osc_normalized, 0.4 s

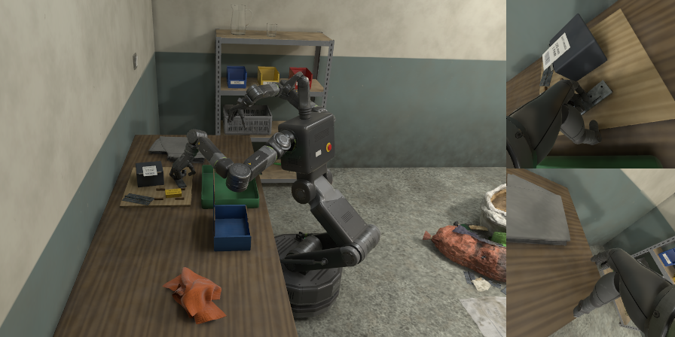R 468 52 142, 0 0 -100, 100 0 0, 96, tips 15 -12 123, 21 106 124, 4 106 125, -13 107 122, -28 104 102. L 364 553 24, -10 -17 -98, -48 -85 20, 27, tips 16 -18 107, 16 -76 108, 7 -43 75, -10 -40 66, -21 -39 59. Base. Camera -931 1708 967, 54 -71 -46, -78 -63 4

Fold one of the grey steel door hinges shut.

[0.000, 0.000, 0.000, 0.000, 0.000, 0.000, -1.00, 0.000, 0.000, 0.000, 0.000, 0.000, 0.000, 0.000, 0.000, 0.000, 0.000, 0.000, 0.000, 0.000, 0.000, 0.000, 0.003, 0.014, -0.061, 0.136, -0.072, 0.001, 0.45, 0.000, 0.000, 0.000, 0.000, 0.000, 0.000, 0.000, 0.000, 0.000, 0.000, 0.000, 0.000, 0.000, 0.000, 0.000, 0.000, 0.000, 0.000]
